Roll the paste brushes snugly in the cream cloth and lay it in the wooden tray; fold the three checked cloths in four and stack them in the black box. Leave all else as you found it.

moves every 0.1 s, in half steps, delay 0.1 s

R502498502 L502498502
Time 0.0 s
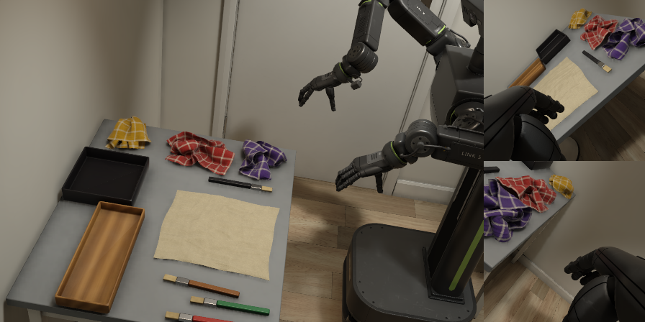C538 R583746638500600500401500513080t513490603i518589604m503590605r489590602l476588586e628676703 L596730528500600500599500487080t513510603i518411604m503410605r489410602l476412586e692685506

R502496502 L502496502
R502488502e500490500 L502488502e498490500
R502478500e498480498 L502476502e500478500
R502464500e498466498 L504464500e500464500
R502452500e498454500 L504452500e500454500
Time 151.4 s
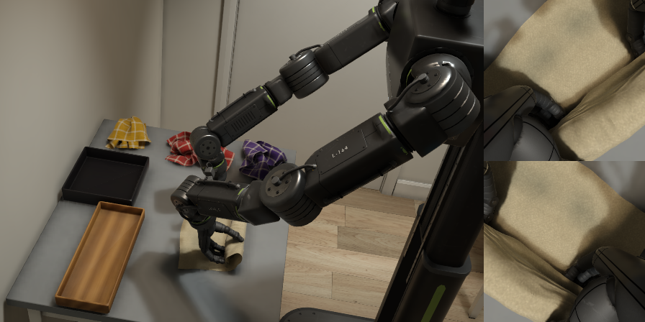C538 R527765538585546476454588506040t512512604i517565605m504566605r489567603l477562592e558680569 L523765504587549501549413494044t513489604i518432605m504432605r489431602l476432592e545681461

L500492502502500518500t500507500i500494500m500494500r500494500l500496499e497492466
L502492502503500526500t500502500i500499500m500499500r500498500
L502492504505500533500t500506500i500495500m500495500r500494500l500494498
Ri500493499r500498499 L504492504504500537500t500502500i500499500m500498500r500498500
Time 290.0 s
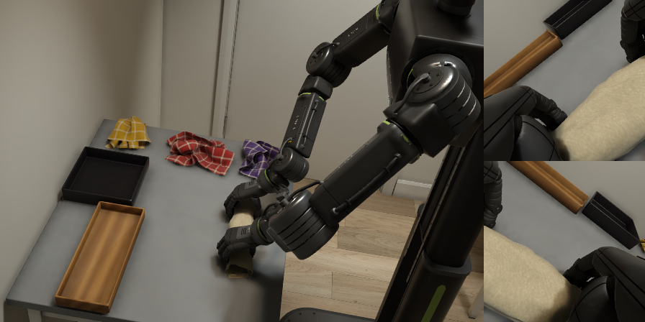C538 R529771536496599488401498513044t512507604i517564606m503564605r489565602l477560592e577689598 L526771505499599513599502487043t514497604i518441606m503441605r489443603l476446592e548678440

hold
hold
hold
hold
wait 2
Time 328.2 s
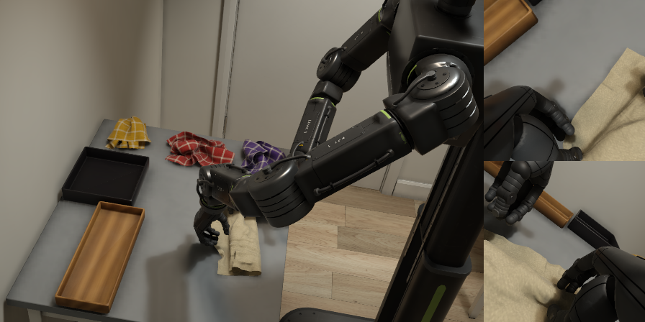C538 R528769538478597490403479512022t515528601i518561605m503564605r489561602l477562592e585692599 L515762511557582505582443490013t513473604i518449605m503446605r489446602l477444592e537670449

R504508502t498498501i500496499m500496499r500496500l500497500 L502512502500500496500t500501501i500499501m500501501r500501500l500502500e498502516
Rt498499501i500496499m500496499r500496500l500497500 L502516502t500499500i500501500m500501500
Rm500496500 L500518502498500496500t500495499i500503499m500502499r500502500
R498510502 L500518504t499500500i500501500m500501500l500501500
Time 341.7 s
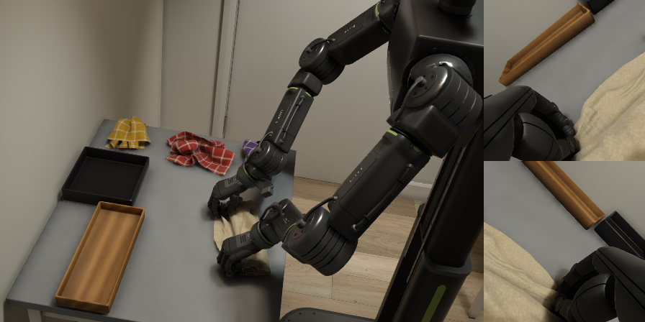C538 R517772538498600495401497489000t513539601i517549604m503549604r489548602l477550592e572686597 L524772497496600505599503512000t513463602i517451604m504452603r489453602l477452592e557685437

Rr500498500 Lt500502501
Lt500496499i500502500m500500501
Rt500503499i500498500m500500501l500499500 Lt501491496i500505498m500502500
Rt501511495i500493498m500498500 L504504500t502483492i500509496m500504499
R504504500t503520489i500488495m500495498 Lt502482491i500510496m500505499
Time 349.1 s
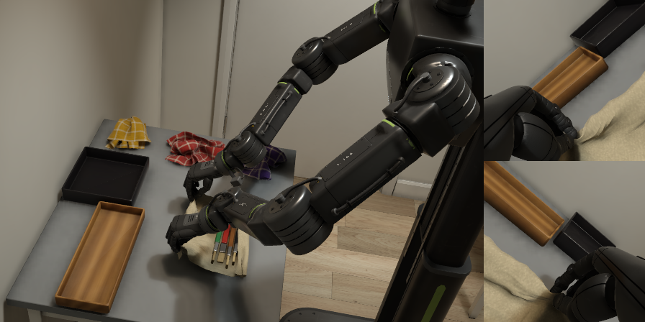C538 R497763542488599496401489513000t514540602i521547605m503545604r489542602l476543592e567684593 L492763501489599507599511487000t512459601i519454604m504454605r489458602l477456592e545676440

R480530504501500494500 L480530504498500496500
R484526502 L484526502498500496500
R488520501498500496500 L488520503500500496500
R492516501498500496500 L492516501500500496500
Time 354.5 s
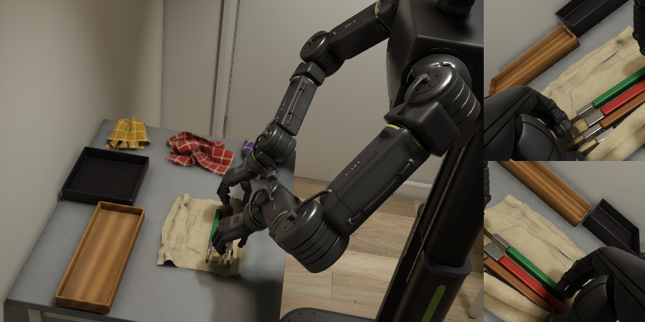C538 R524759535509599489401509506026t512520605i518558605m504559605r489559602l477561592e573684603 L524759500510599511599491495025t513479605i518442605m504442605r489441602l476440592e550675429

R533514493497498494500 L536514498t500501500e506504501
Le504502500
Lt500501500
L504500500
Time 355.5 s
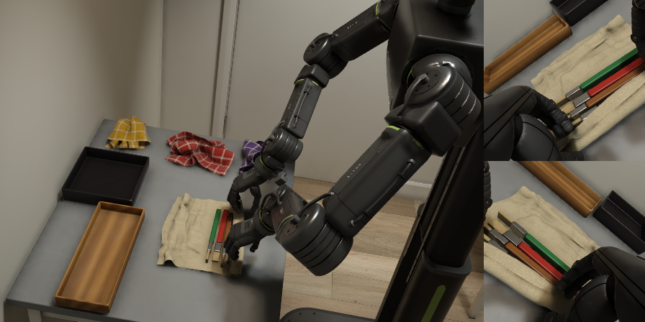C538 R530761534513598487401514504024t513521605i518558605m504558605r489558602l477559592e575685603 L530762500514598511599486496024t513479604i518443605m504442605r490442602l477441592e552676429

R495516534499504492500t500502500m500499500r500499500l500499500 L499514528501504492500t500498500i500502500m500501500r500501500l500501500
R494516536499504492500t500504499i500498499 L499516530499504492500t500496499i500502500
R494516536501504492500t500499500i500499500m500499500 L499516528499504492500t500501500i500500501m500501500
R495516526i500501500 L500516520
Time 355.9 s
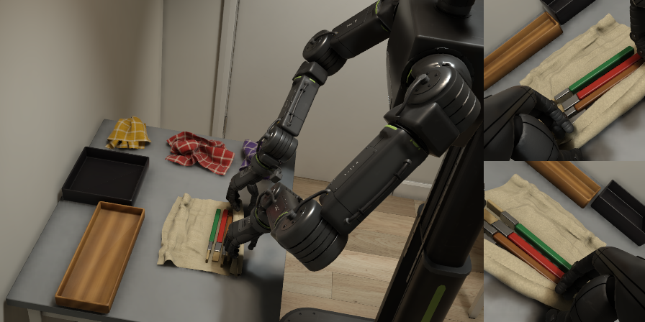C538 R530764539517598486402518506019t513524604i517555605m504556605r489557602l477558592e575684605 L530764504519598511598482494019t513476604i518445605m504444605r490443602l477442592e550677433

R499516514 L501516512t500502501i500499500
R501518506 L502518504
R502518500 L502518500
R502518500 L502518500
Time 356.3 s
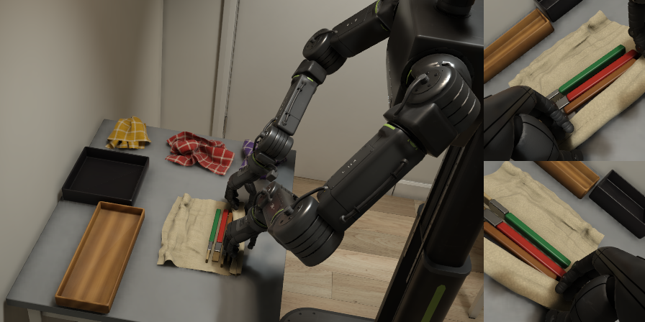C538 R529767542520597486402521507019t513524604i518556605m504556605r489556602l477558592e575684605 L530767506521597510598479493020t513477605i518445605m504444605r490444602l477442592e550679436

R504520500i500501501 L504516500
R512520499 L508514499
R518516498i500506502 L516514498
R522512498i501512504 L520514496m499495503
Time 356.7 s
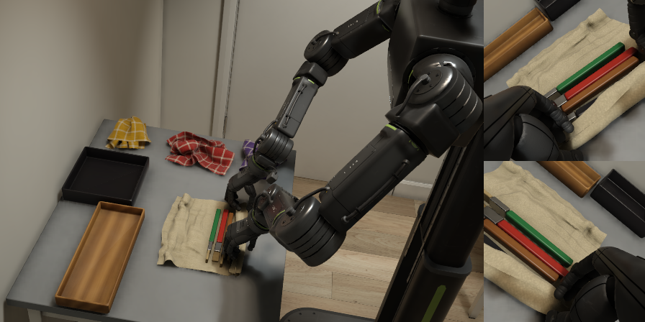C538 R529768542519597486402520507015t513523604i517546602m504555605r489556602l477558592e575684604 L530768507520597511598480493018t513477605i518445605m504448603r490444602l477442592e550680437

R526512499i501514504 L526514497m499495503
R530512497i501515504 L529514495m499494504e506506499
R530512497i501518505 L531516495e506504499
R530514497500500498500i501519505 L529516495m500494504
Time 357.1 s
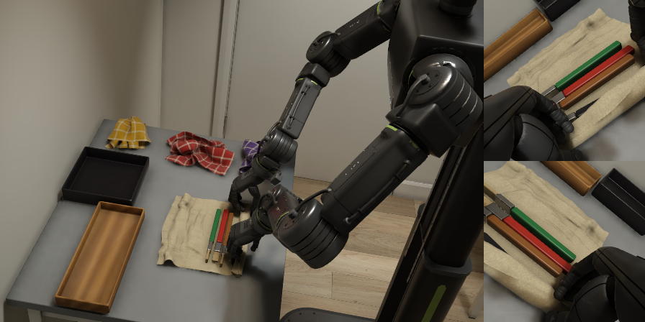C538 R532768541519597486402520508015t513523604i517547602m504555605r489556602l477558592e577685605 L532768506519598510598482493019t513477605i518444605m503446604r490444602l477442592e551680436

R530516497i501519504 L531516495
R533518495i501518504 L533518493m500499502
R533518495i501513502 L533518493m500503500
R527500495i500495499 L524500496m500503499
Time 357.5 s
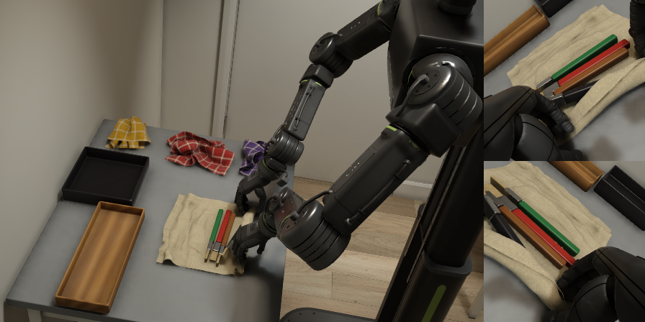C538 R536770541519597486402520508024t513523604i518565607m504556605r489556602l477558592e579686606 L536770506520598510598481493022t513477605i518444605m503441607r490444602l477442592e553681436

R528500497i500492499e506500503 L524500496m500503498
R522500498i499489498e502500502 L518500498m500503498
Ri499493499e498498502
hold
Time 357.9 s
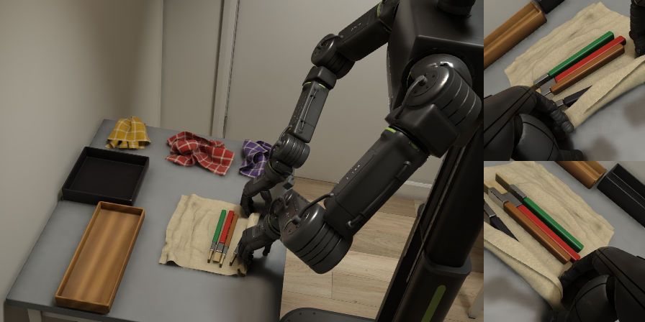C538 R539770541519597486402521508022t513523604i518561606m504556605r489556602l477558592e581687606 L539770505521597511598480493020t513477605i518444605m503444606r490444602l477442592e554682435

Ri500498500
hold
Lm500499500
R502498498t500498500i500501499m500502500r500501500l500501500 L502498498
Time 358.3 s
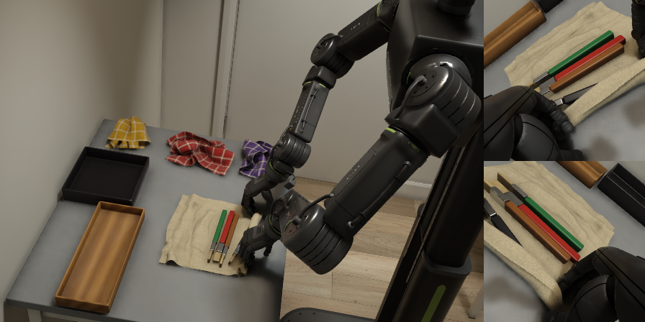C538 R540770541520597486402521508020t513523604i518556606m504556605r489556602l477558592e580686606 L540770505521597511598479493020t513477605i518444605m503445605r490444602l477442592e554682435

R502488500 L502486498
R500478500t500497500i500503500m500503500r500503500l500502500 L502474500
R498470500r500502500l500502500 L502468500
R496468500500500502500t500497500i500504500m500503500r500504500l500504500 L502470500500502502500t500499500i500501500m500501500r500501500l500501500
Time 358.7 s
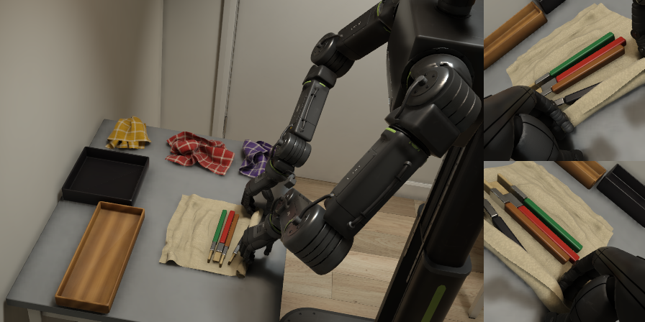C538 R540769541520597486402521508024t512521604i518557605m504558605r489558602l477559592e580686607 L540769505521597510598480493020t513477605i518444605m503444605r490444602l477442592e554681434

R492468503501502506500 L494476501499508512500
R485470507501504510500t500497500i500503500m500503500r500503500l500503500 L484480500500514522500l500501500e494492495
R477472510501506514500t500496500i500503500m500503500r500503500l500503500 L468486501499520530500
R469476513502506516500m500503500l500503500 L458488500498522536500t500499500m500499500r500501500l500501500
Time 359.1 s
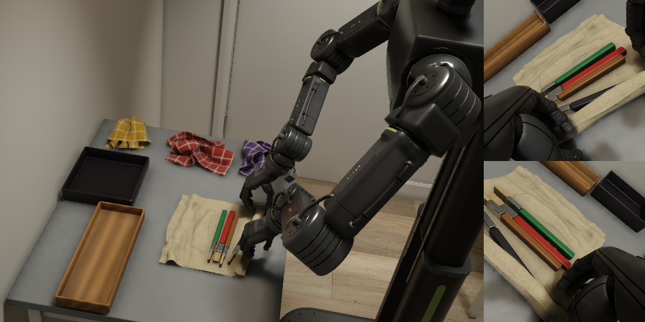C538 R539764541517598486402518508030t512518604i518561605m504561605r489562602l477563592e580685609 L539765505517598510598484490019t513476605i518445605m503445605r490445602l477443592e554680433

R465480513502506516500t500496500i500503500m500504500r500504500l500504500 L454492499498524538500i500501500m500501500
R465484513502506516500 L456494500498522536500
R469486513501506514500t500496500i500504500m500504500r500504500l500504500 L466496499499520532500
R471490511501506512500m500502500r500502500l500502500e494496501 L474500499499514526500
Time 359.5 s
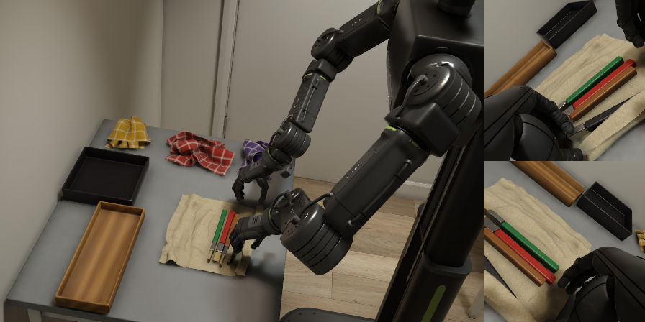C538 R534761543510599487401511511037t512514604i518564605m504565605r489565602l477567592e581684610 L532763505501600508598501479018t513476605i518446605m503445605r490446602l477443592e553679432

R475492512501506510500t500496500i500504500m500504500r500503500l500503500e492496499 L482504498502512524500
R475494510501506510500m500502500 L488506501502510522500
R477494510501506510500t501496500i500504500m500504500r500504500l500504500 L492508499502510520500
R481496508501506508500l500502500 L496510500502510518500
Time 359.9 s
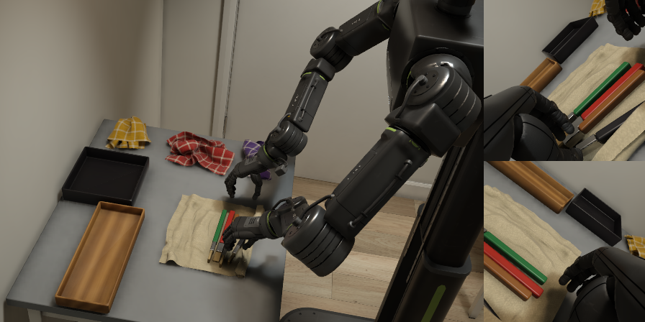C538 R529759544503599487401505515045t512510604i518568605m503568605r489569602l477571592e580684610 L527763505487599508594515471017t513476605i518446605m504446605r490446602l477443592e554680432

R487498505501506506500l500502500
Rt500499500 L502504498501504508500
hold
L502500500
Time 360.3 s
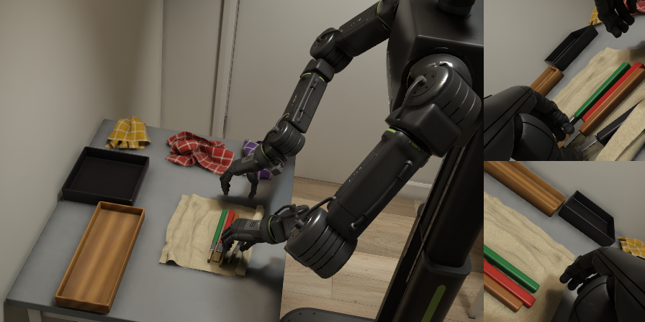C538 R526759546498599488402500518051t513507604i518572605m503571605r489572602l476574592e580684609 L526765505479597510591523466017t513476605i518446605m504446605r490446602l477443592e556682433

hold
hold
L500504500500500498500
L500508500498500496500l500501500
L500512502499500494500e491498511
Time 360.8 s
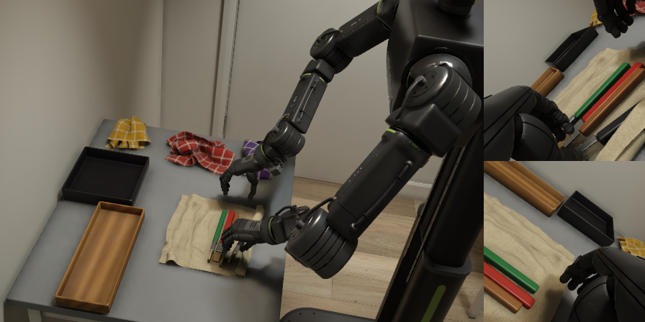C538 R525759546498599488402500519052t513507604i518572605m503572605r489572602l476574592e580684609 L526765505478597510591524466017t513476605i518446605m504446605r490446602l477443592e556682433

L502514502497500494500
L502514502497500494500
L500514502497500494500t500499500m500499501
L500514502497500492500m500501501
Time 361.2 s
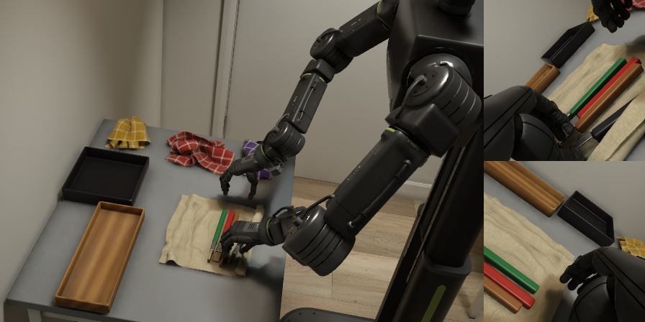C538 R525759546498599488402500519052t513507604i518572605m503572605r489572602l476574592e580684609 L526767505481598509592521466017t513476605i518446605m504446605r490446602l477444592e555682434

L500514502m500501500
R502498500 L500514502497500492500
L500514502
hold
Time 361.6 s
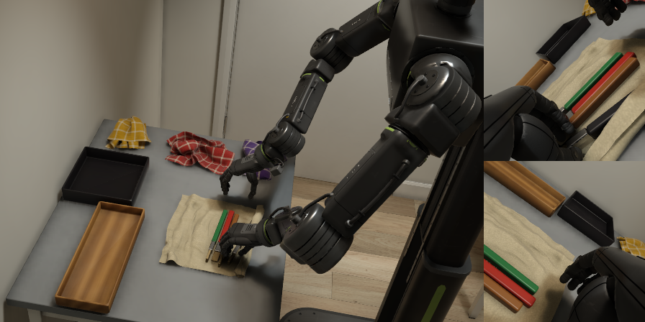C538 R525759546498599488402500519052t513507604i518572605m503572605r489572602l476574592e580684609 L526770505485599507592517466015t513475605i518446605m504447605r490446602l477444592e554682436

hold
L502502500500500498500
Lt500497500i500503500m500502501r500502500l500503500
L500502498t500494500i500505500m500504501r500504500l500505500
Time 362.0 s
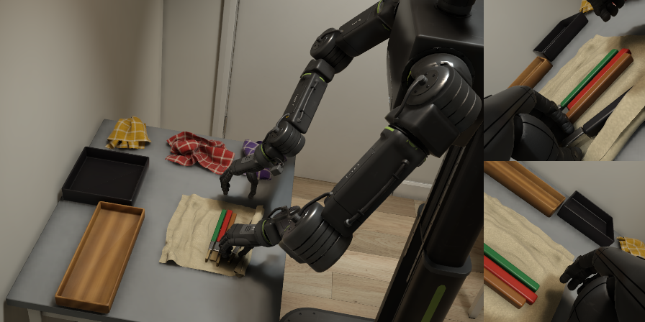C538 R525759546498599488402500519052t513507604i518572605m503572605r489572602l476574592e580684609 L526771506487599507593515465015t513475605i518446605m504447605r490446602l477444592e554682436

Li500505500m500504500r500504500l500505500
Lt500499500i500505500m500500499r500504500l500505500
Lt500494498i500503499m500502499r500507500l500506500
Lt500488496i500505498m500504499r500507500l500505500
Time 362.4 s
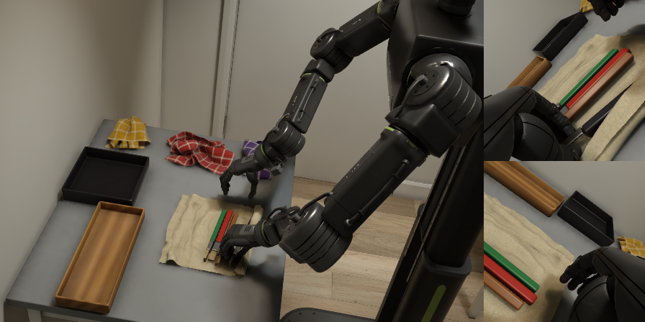C538 R525759546498599488402500519052t513507604i518572605m503572605r489572602l476574592e580684609 L526771506487599507593514465010t513472605i518450606m504450606r490449602l477449592e554682436

Lt501483494i500508497m500505499r500502499
L502500500t501482494r500503499
hold
Li499509497r501502499
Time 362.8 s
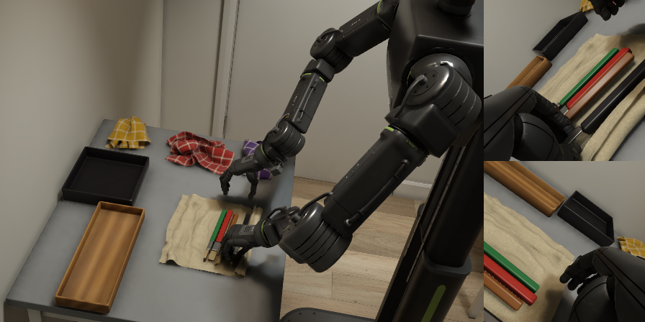C538 R525759546498599488402500519052t513507604i518572605m503572605r489572602l476574592e580684609 L526771505487599507593514466007t514471605i518450606m503452605r489453602l477455592e554682436

Lm500504498r501503499
hold
hold
hold
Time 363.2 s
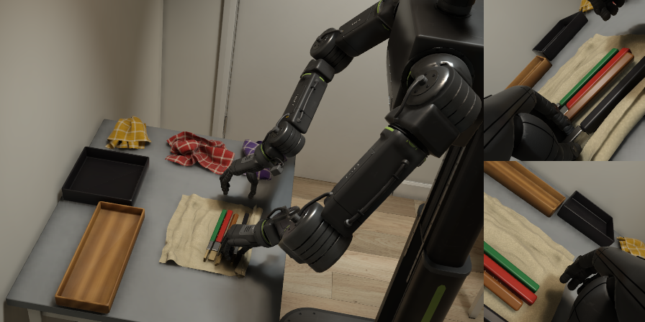C538 R525759546498599488402500519052t513507604i518572605m503572605r489572602l476574592e580684609 L526771505487599507593514466007t514471605i518450606m503452605r490453602l477455592e554682436

hold
hold
L502494500
L504488498
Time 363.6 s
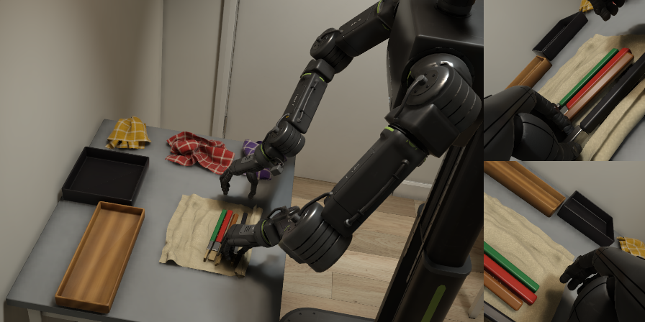C538 R525759546498599488402500519052t513507604i518572605m503572605r489572602l476574592e580684609 L526771506487599507593514466007t514470605i518450606m503452605r490454602l477455592e554682436

L504482498
L502480500
L500480500
L498480500
